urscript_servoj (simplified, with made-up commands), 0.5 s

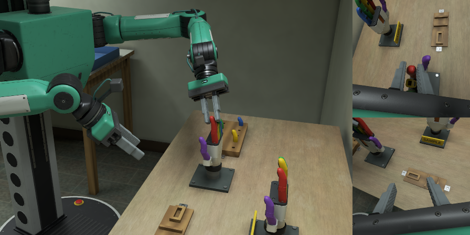R joints 86 65 -83 105 -86 49 -6, 663 -281 1007, 50 49 -71, 70 -71 0, 58. L joints 97 26 -98 87 -93 43 -19, 735 -14 1001, 44 -53 -73, -90 -23 -37, 20. Torso joints 581. Base. Camera 1161 -931 1431, -47 79 -39, 86 51 1
right: servoj([1.5068, 1.1346, -1.4469, 1.8335, -1.5089, 0.8586, -0.1025])
right: rq_move(120)
left: servoj([1.6857, 0.4534, -1.7043, 1.5100, -1.6314, 0.7453, -0.3261])
left: rq_move(208)
set_torso([0.581])
set_base([0.000, 0.000, 0.0000])

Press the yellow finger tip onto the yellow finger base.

right: servoj([1.5046, 1.1348, -1.4480, 1.8340, -1.5104, 0.8560, -0.1025])
left: servoj([1.7050, 0.4713, -1.7083, 1.5346, -1.6205, 0.7521, -0.3201])
left: rq_move(177)
set_torso([0.582])
set_base([0.000, 0.000, -0.0001])
